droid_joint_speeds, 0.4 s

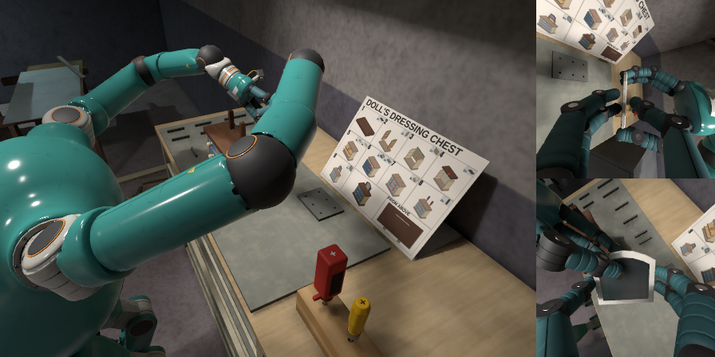R joints 143 59 -94 83 135 -64 76, 567 -6 286, 10 56 -82, 90 -41 -17, 77, tips 0 -49 145, 12 45 147, -12 46 147. L joints 108 72 -54 110 -82 44 -14, 566 22 299, 42 -77 -48, -9 -56 82, 11, tips 0 14 145, 12 -15 146, -12 -13 147. Torso joints 377. Base. Camera 199 -667 689, 36 71 -60, 89 -45 0

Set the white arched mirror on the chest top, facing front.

[0.00, 0.00, 0.00, 0.00, 0.00, 0.00, 0.00, 0.51, 0.000, 0.000, 0.000, 0.000, 0.000, 0.000, 0.000, 0.000, 0.000, 0.00, 0.00, 0.00, 0.00, 0.00, 0.00, 0.00, 1.00, 0.000, -0.015, 0.000, 0.000, 0.011, 0.000, 0.000, 0.000, -0.002, 0.000, 0.000, 0.000, 0.000]
